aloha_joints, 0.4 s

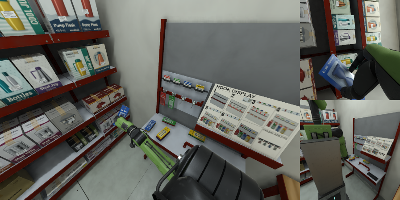R joints -2 14 106 -9 -34, 591 -246 392, 84 -42 -34, 53 60 59, 25, tips 15 19 124, 15 74 125, 6 45 63, -10 43 56. Torso joints 936. Base. Head -44 38. Camera 111 -61 924, 56 -55 -62, -70 -71 0
[-0.034, 0.236, 1.851, -0.155, -0.587, 0.26, 0.015, 0.019, 0.124, 0.015, 0.074, 0.125, 0.006, 0.045, 0.063, -0.010, 0.043, 0.056, 0.936, 0.000, 0.000, 0.000, -0.775, 0.664]

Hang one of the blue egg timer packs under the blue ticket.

[-0.035, 0.240, 1.851, -0.154, -0.584, 0.10, 0.016, 0.029, 0.123, 0.016, 0.063, 0.124, 0.006, 0.045, 0.063, -0.010, 0.043, 0.056, 0.936, 0.000, 0.000, -0.220, -0.774, 0.665]
